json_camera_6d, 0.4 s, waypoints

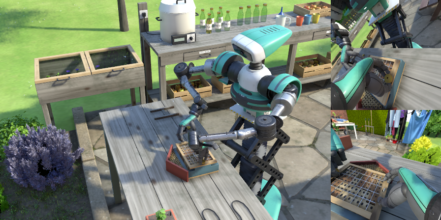R 127 162 1975, 12 99 2, -95 12 -28, 52, tips 16 13 124, 24 80 125, 6 80 125, -10 40 66, -21 39 60. L 189 256 1807, 3 86 51, -39 48 -78, 26, tips 13 -25 124, 24 -67 126, 6 -66 125, -10 -43 56, -22 -42 51. Base. Camera 1263, -4 -85 -52
{"right": {"position": [0.127, 0.162, 1.975], "rotation": [0.282, -0.015, -0.959, -0.952, 0.122, -0.281], "gripper": 0.052, "thumb": [0.016, 0.013, 0.124], "index": [0.024, 0.080, 0.125], "middle": [0.006, 0.080, 0.125], "ring": [-0.010, 0.040, 0.066], "little": [-0.021, 0.039, 0.060]}, "left": {"position": [0.189, 0.256, 1.807], "rotation": [0.919, 0.182, -0.351, -0.395, 0.480, -0.784], "gripper": 0.026, "thumb": [0.013, -0.025, 0.124], "index": [0.024, -0.067, 0.126], "middle": [0.006, -0.066, 0.125], "ring": [-0.010, -0.043, 0.056], "little": [-0.022, -0.042, 0.051]}, "base": [0.000, 0.000, 0.000]}

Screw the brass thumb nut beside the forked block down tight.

{"right": {"position": [0.127, 0.168, 1.978], "rotation": [0.284, -0.008, -0.959, -0.952, 0.113, -0.283], "gripper": 0.054, "thumb": [0.010, 0.012, 0.124], "index": [0.024, 0.080, 0.126], "middle": [0.006, 0.080, 0.126], "ring": [-0.010, 0.041, 0.066], "little": [-0.021, 0.039, 0.060]}, "left": {"position": [0.188, 0.257, 1.804], "rotation": [0.887, -0.258, 0.383, 0.461, 0.443, -0.769], "gripper": 0.033, "thumb": [0.015, -0.022, 0.125], "index": [0.024, -0.071, 0.126], "middle": [0.006, -0.071, 0.125], "ring": [-0.010, -0.039, 0.062], "little": [-0.022, -0.039, 0.055]}, "base": [0.000, 0.000, 0.000]}
